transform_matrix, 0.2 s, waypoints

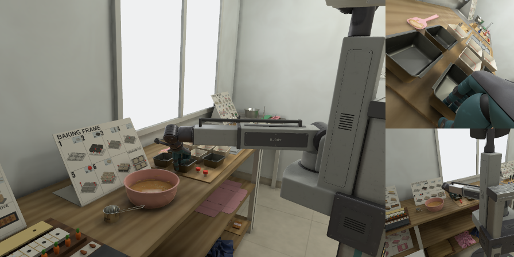R 619 280 42, -1 0 -100, 30 -96 -1, 16, tips 15 32 122, 24 63 123, 6 63 123, -9 31 78, -18 32 71. Base. Camera -259 1168 570, 65 -72 -25, -74 -68 4
matrix: 0.955 0.297 -0.007 0.619 0.297 -0.955 0.004 0.280 -0.006 -0.006 -1.000 0.042; gripper: 0.016; thumb: 0.015 0.032 0.122; index: 0.024 0.063 0.123; middle: 0.006 0.063 0.123; ring: -0.009 0.031 0.078; little: -0.018 0.032 0.071
base: 0.000 0.000 0.000

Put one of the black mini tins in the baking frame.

matrix: 0.955 0.297 -0.007 0.619 0.297 -0.955 0.004 0.281 -0.006 -0.006 -1.000 0.043; ring: -0.009 0.032 0.077; little: -0.017 0.033 0.071
